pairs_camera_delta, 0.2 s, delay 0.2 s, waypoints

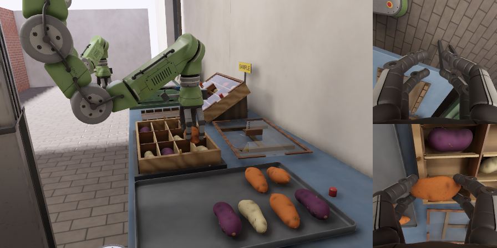R 17 26 825, 4 95 32, -20 -31 93, 57, tips 19 -35 146, 18 38 146, -18 38 147, -18 -44 147. L -433 -164 1395, 4 95 31, -55 -23 80, 19, tips 19 17 146, 18 -17 146, -18 -17 146, -18 16 147. Base. Camera 398, -4 -95 -31

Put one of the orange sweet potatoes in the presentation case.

R: position x=-20 y=-1 z=+32 rotation rx=-0.6 ry=-0.3 rz=+0.1 grip=-15 thumb thumb_x=-1 thumb_y=+7 thumb_z=-1 index index_x=+0 index_y=-14 index_z=-2 middle middle_x=+0 middle_y=-13 middle_z=-2 ring ring_x=+0 ring_y=+18 ring_z=-2 | L: position x=+0 y=+0 z=+0 rotation rx=-0.3 ry=+0.0 rz=+0.0 grip=-1 thumb thumb_x=+0 thumb_y=+0 thumb_z=+0 index index_x=+0 index_y=+0 index_z=+0 middle middle_x=+0 middle_y=+0 middle_z=+0 ring ring_x=+0 ring_y=+0 ring_z=+0 | base forward=+0 left=+0 turn_left=+0.0
